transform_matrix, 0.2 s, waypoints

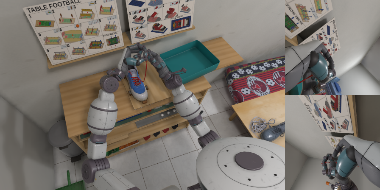R 798 -18 1139, -20 61 77, 98 17 12, 7, tips 24 39 133, 26 77 135, 9 54 93. L 788 1 1194, -23 -96 19, -97 19 -17, 0, tips 24 -49 133, 28 -65 136, 9 -56 78. Base. Camera 176 271 1826, 51 -20 -84, -37 -93 0
right matrix: 0.056 0.978 -0.202 0.798 -0.778 0.169 0.606 -0.018 0.626 0.123 0.770 1.139; gripper: 0.007; thumb: 0.024 0.039 0.133; index: 0.026 0.077 0.135; middle: 0.009 0.054 0.093
left matrix: -0.128 -0.966 -0.226 0.788 0.220 0.195 -0.956 0.001 0.967 -0.172 0.188 1.194; gripper: 0.000; thumb: 0.024 -0.049 0.133; index: 0.028 -0.065 0.136; middle: 0.009 -0.056 0.078
base: 0.000 0.000 0.000

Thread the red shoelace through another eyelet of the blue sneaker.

right matrix: 0.059 0.978 -0.202 0.798 -0.793 0.169 0.586 -0.016 0.607 0.125 0.785 1.141
left matrix: -0.128 -0.966 -0.225 0.788 0.220 0.194 -0.956 0.001 0.967 -0.172 0.187 1.194; thumb: 0.025 -0.053 0.131; index: 0.029 -0.060 0.133
